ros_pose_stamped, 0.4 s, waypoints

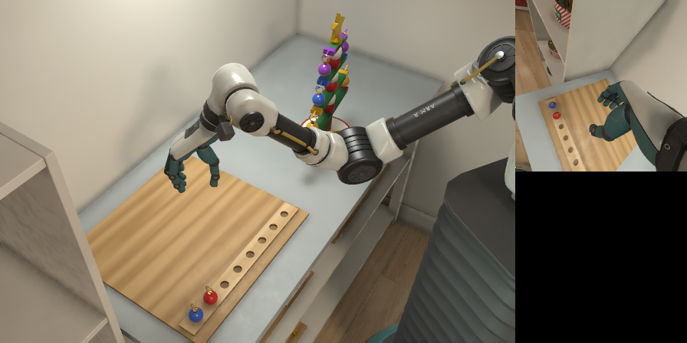R 588 -345 310, -5 16 -99, 93 -36 -11, 49, tips 15 15 124, 22 79 126, 4 78 126, -12 79 121, -28 81 110. Base. Camera 766 386 1074, -28 -66 -70, -92 40 0
pose: {position: {x: 0.5879, y: -0.3449, z: 0.3102}, orientation: {x: -0.824, y: -0.560, z: -0.023, w: 0.080}}
gripper: {position: 0.0492}
thumb: {thumb_x: 0.0149, thumb_y: 0.0146, thumb_z: 0.1244}
index: {index_x: 0.0215, index_y: 0.0790, index_z: 0.1259}
middle: {middle_x: 0.0039, middle_y: 0.0784, middle_z: 0.1256}
ring: {ring_x: -0.0125, ring_y: 0.0791, ring_z: 0.1215}
little: {little_x: -0.0275, little_y: 0.0809, little_z: 0.1096}
base: {forward: 0.0000, left: 0.0000, turn_left: 0.000}

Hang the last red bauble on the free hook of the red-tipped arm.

pose: {position: {x: 0.5973, y: -0.2801, z: 0.1641}, orientation: {x: -0.888, y: -0.444, z: -0.098, w: 0.063}}
gripper: {position: 0.0496}
thumb: {thumb_x: 0.0151, thumb_y: 0.0142, thumb_z: 0.1244}
middle: {middle_x: 0.0040, middle_y: 0.0790, middle_z: 0.1258}
ring: {ring_x: -0.0125, ring_y: 0.0793, ring_z: 0.1215}
little: {little_x: -0.0275, little_y: 0.0811, little_z: 0.1095}
